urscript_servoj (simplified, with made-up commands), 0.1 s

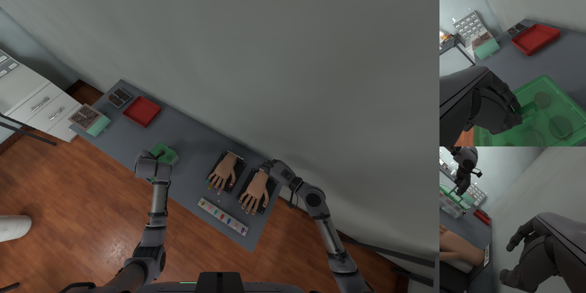R joints -25 29 122 82 -37 -66, 381 -205 187, 45 38 -81, 50 65 58, 18, tips 15 24 124, 22 69 125, 5 44 74, -11 40 66, -27 37 60. L joints -4 2 99 -24 -68 62, 449 345 115, 11 -11 -99, -58 -81 2, 4, tips 15 -38 125, 21 -58 125, 5 -57 126, -12 -42 56, -28 -40 51. Torso joints 560. Base. Head 0 69. Camera 216 0 898, 36 0 -93, 0 -100 0
right: servoj([-0.4436, 0.5117, 2.1265, 1.4386, -0.6480, -1.1553])
right: rq_move(209)
right: set_thumb([0.015, 0.024, 0.124])
right: set_index([0.022, 0.069, 0.125])
right: set_middle([0.005, 0.044, 0.074])
right: set_ring([-0.011, 0.040, 0.066])
right: set_little([-0.027, 0.037, 0.060])
left: servoj([-0.0727, 0.0333, 1.7198, -0.4169, -1.1842, 1.0791])
left: rq_move(245)
left: set_thumb([0.015, -0.038, 0.125])
left: set_index([0.021, -0.058, 0.125])
left: set_middle([0.005, -0.057, 0.126])
left: set_ring([-0.012, -0.042, 0.056])
left: set_little([-0.028, -0.040, 0.051])
set_torso([0.560])
set_base([0.000, 0.000, 0.0000])
set_head([0.0010, 1.1993])

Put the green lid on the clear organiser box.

left: servoj([-0.1053, 0.0262, 1.7239, -0.4494, -1.1230, 1.0993])
left: rq_move(255)
left: set_thumb([0.020, -0.072, 0.108])
left: set_index([0.020, -0.042, 0.118])
left: set_middle([0.005, -0.039, 0.116])
left: set_little([-0.027, -0.039, 0.052])
set_base([0.000, 0.000, 0.0001])
set_head([0.0013, 1.1983])
